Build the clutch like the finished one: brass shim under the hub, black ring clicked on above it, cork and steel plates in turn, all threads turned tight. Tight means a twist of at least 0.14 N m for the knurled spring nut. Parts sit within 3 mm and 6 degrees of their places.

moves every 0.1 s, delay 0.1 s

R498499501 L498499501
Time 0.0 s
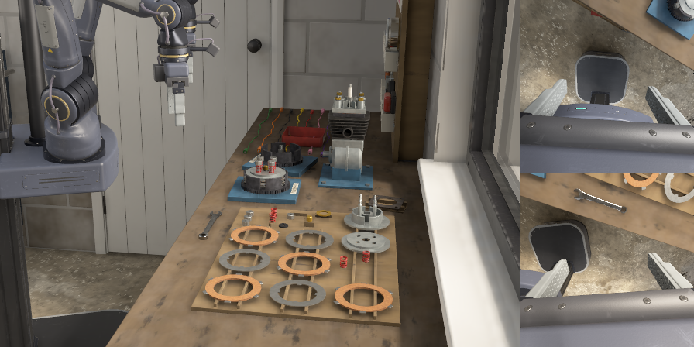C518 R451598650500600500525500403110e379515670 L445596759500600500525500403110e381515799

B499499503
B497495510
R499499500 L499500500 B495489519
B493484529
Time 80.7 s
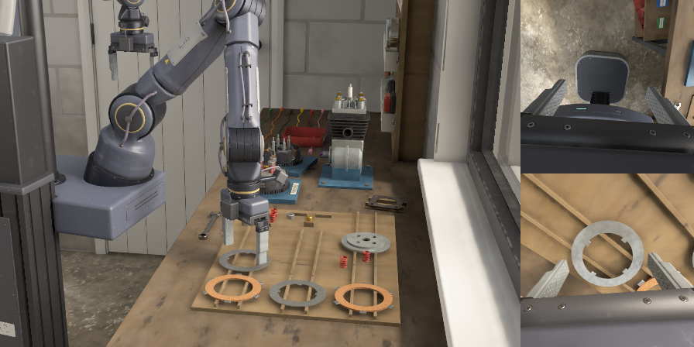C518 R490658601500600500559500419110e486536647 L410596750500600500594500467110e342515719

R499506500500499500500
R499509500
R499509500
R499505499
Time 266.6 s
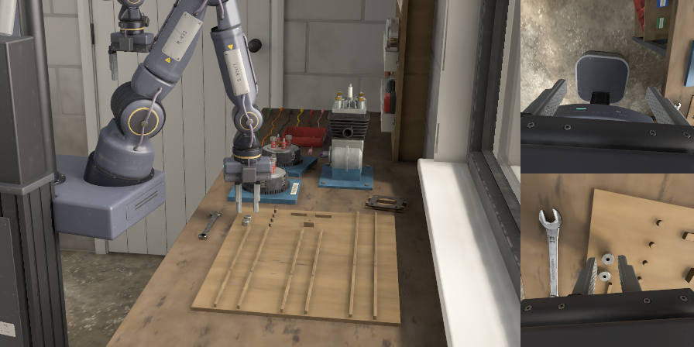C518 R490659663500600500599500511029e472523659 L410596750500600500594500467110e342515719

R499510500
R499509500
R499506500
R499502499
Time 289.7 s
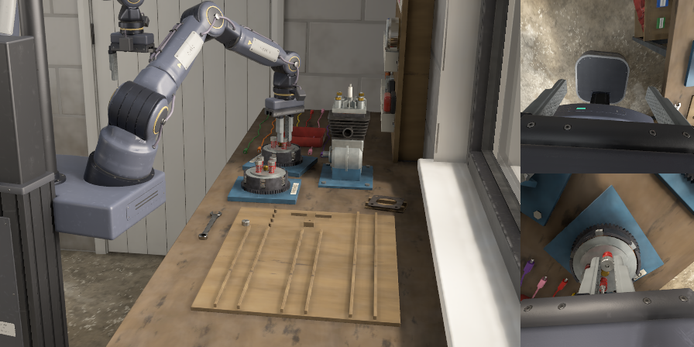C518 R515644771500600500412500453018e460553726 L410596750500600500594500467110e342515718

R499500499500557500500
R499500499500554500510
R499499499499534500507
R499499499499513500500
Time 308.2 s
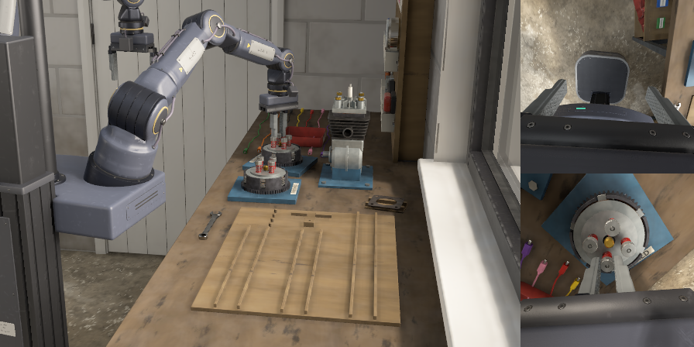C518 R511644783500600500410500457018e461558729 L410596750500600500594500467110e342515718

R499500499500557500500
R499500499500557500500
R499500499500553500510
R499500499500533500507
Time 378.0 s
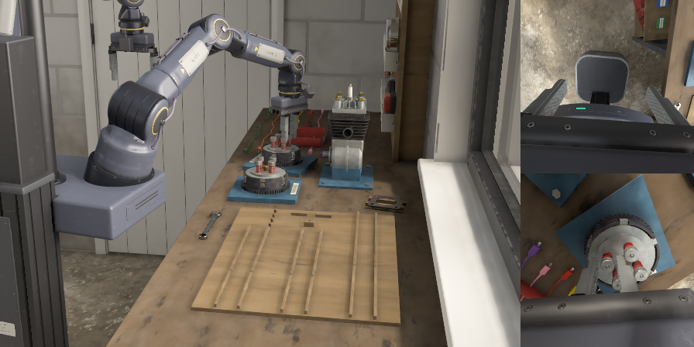C518 R519645779500600500426500433025e464561728 L410596750500600500594500467110e342515718

R499499499
R499499499500500500475
hold
hold
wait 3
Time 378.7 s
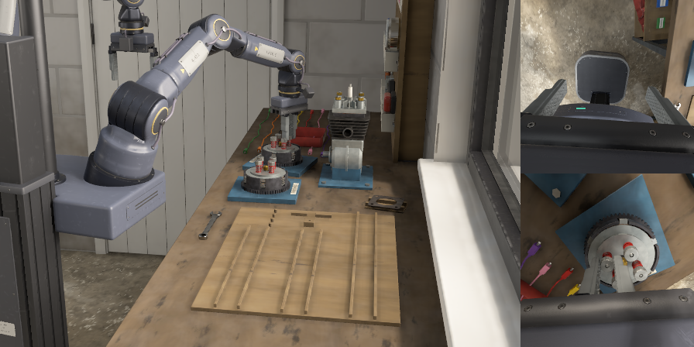C518 R519645779500600500426500433018e464561728 L410596750500600500594500467110e342515718

R499499499500510500500
R499499499500528500500
R499499499500541499500
R499499499500545499500
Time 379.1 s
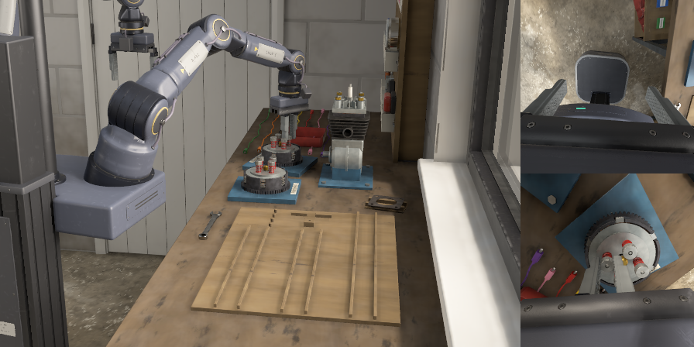C518 R519645779500600500415500447018e464561729 L410596750500600500594500467110e342515718

R499499499501546500500
R499499499501546500500
R499499500500543500500
R499499500500534500500
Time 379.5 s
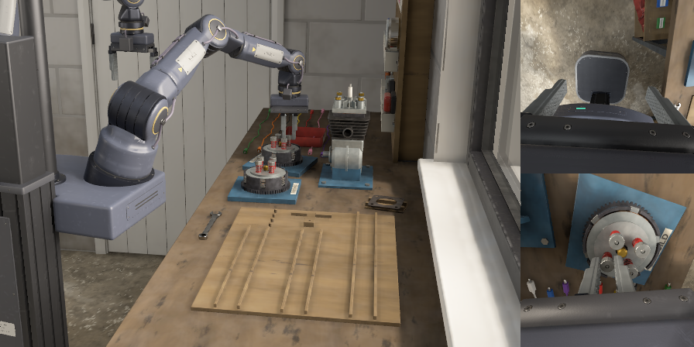C518 R519645779500600500401500511019e462562730 L410596750500600500594500467110e342515718

R499499499500523500500
R499499499500511500500
hold
hold
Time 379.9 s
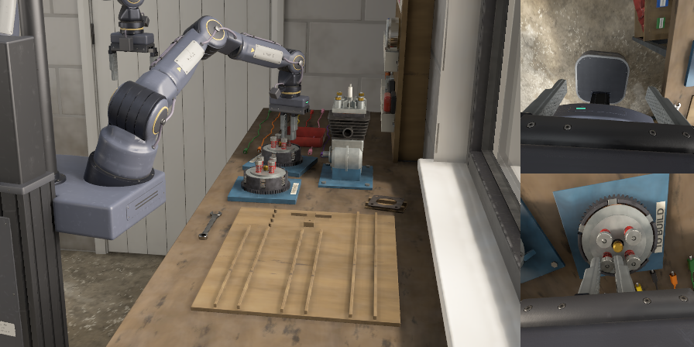C518 R519645779500600500410500544018e461563731 L410596750500600500594500467110e342515718

R499499499500501500510
R499499499500501500507
hold
hold
R499497499
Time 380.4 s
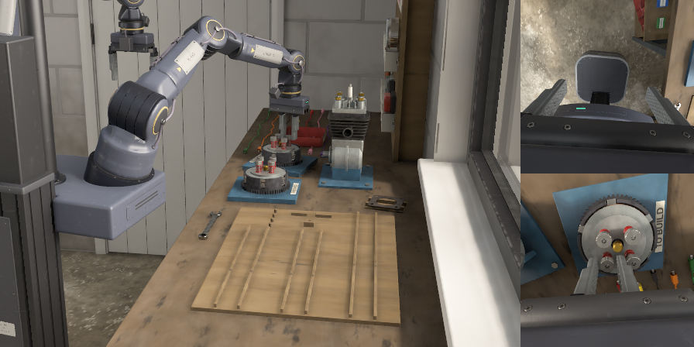C518 R519645779500600500411500545025e461563731 L410596750500600500594500467110e342515718

R499490499
R498482499500496499500
R492480497500480499500e492487498
R485483494500463500500
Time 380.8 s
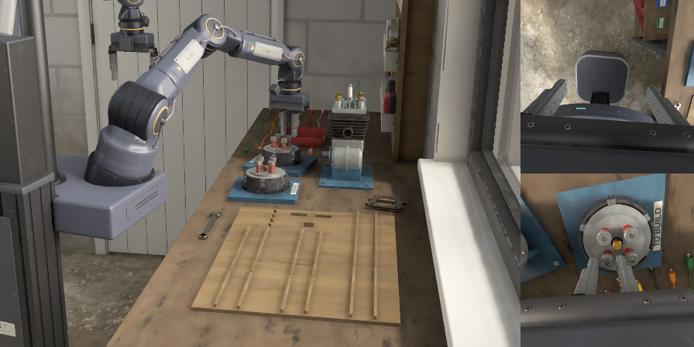C518 R519641779500600500410500543025e460561730 L410596750500600500594500467110e342515718

R479490493500455500500
R477498492500454500500
R480506493500456500500
R485512494500462500500
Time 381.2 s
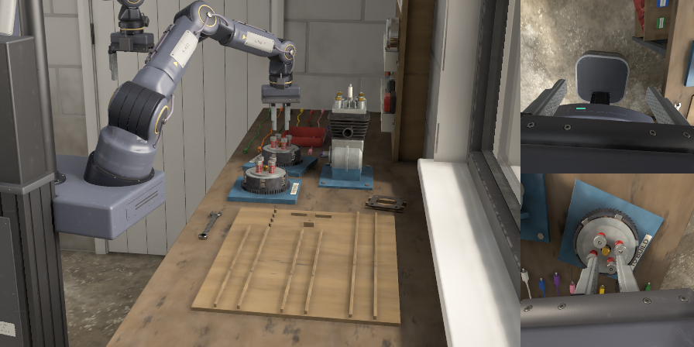C518 R511637776500600500401500485025e455552727 L410596750500600500594500467110e342515718

R491513496500477500500
R496511498
R499509499
R499508499
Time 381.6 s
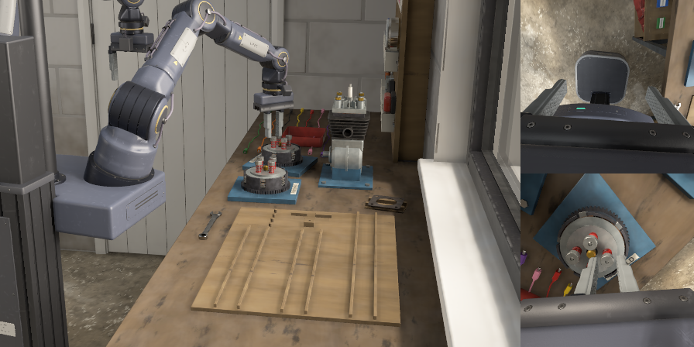C518 R507642775500600501413501450025e455550726 L410596750500600500594500467110e342515718

R499504499
hold
hold
R500499499500500500475
hold
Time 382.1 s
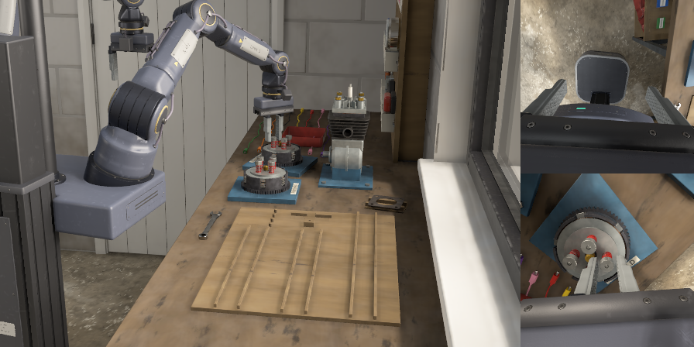C518 R507645775500600500413500451025e455551727 L410596750500600500594500467110e342515718

hold
R499499500
hold
hold
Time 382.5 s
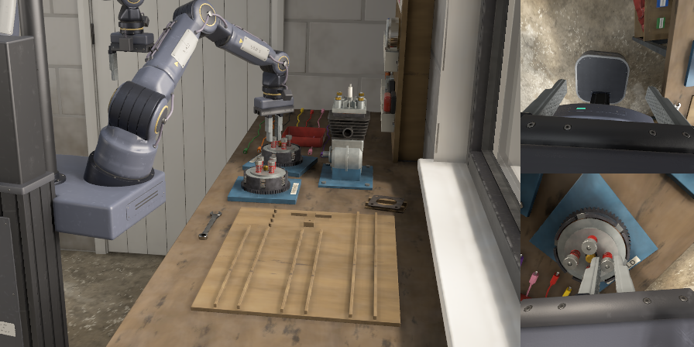C518 R508645775500600500413500451018e455551727 L410596750500600500594500467110e342515718

R499499500500504500500
R499499500500523500500
R499499500500544500500
R499499499500555500500
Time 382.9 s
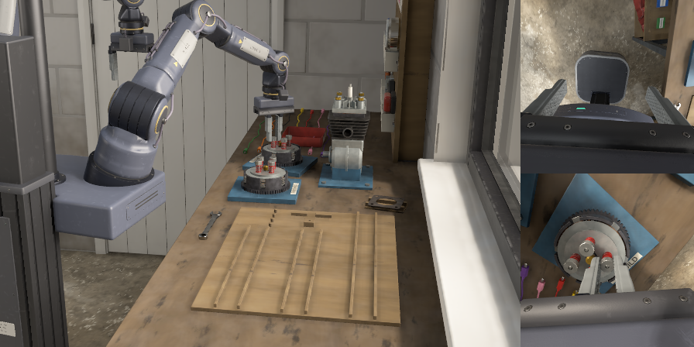C518 R507645775500600500404500471018e455552727 L410596750500600500594500467110e342515718

R499499499500554499500
R499499499500544499500e489508508
R499499499500533500500
R499499499500518500500
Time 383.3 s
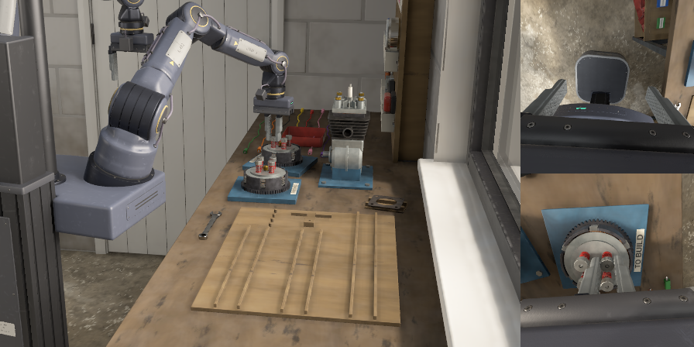C518 R507645775500600500408500540019e450554731 L410596750500600500594500467110e342515718

hold
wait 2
R499499499500500500510
R499499499500500500507
hold
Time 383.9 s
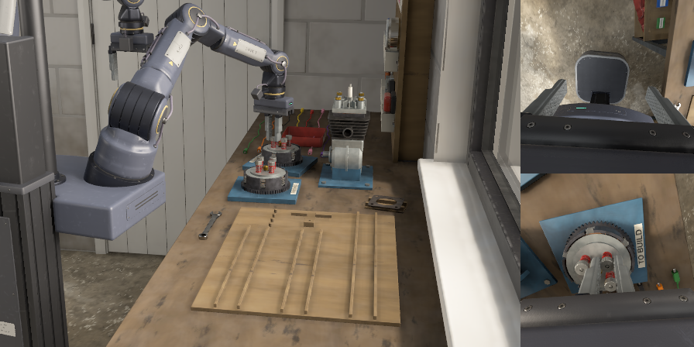C518 R507645775500600500413500549018e449555731 L410596750500600500594500467110e342515718

hold
R500494499
R500486499
R502481498500490500500
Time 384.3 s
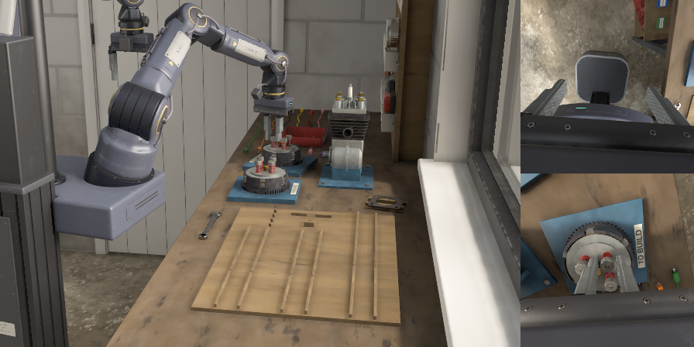C518 R507644775500600500413500549025e449555731 L410596750500600500594500467110e342515718

R505483496500471500500
R510488494500457500500
R514494493500453500500
R514502493500453500500
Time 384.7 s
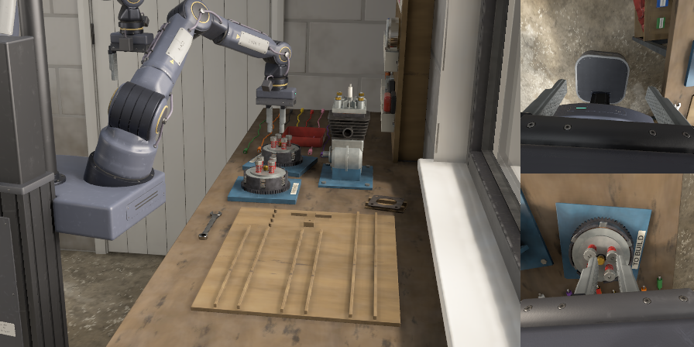C518 R510638774500600500401500515025e452551728 L410596750500600500594500467110e342515718

R511508494500455500500
R507511495500464500500
R503510497500483500500
R500510499
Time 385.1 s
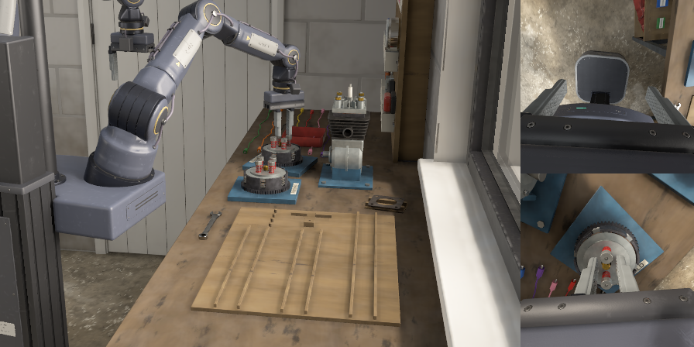C518 R515640771500600500411500454025e459551725 L410596750500600500594500467110e342515718

R499509500
R498507499
hold
R499499499501493500500
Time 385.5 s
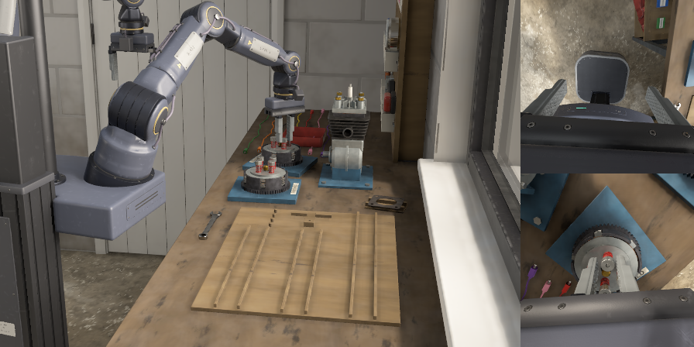C518 R515645771500600500413500451025e460553726 L410596750500600500594500467110e342515718

R499498500501481500500e501500500
R499499499500479500500
hold
R499499499500497500500
